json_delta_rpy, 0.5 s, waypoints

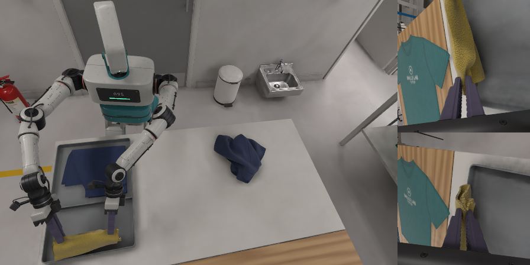R 783 -151 113, 59 27 -76, -77 -12 -63, 9. L 753 37 112, 64 -9 -76, -77 -12 -63, 9. Base. Camera 981 275 1194, -55 11 -83, 3 99 11

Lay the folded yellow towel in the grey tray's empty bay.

{"right": {"position": {"x": -32.2, "y": -6.1, "z": -58.9}, "rotation": {"roll": -1.7, "pitch": 9.1, "yaw": -0.2}, "grip": 0.05}, "left": {"position": {"x": -32.6, "y": -5.3, "z": -58.8}, "rotation": {"roll": -1.7, "pitch": 9.1, "yaw": -0.2}, "grip": 0.03}}
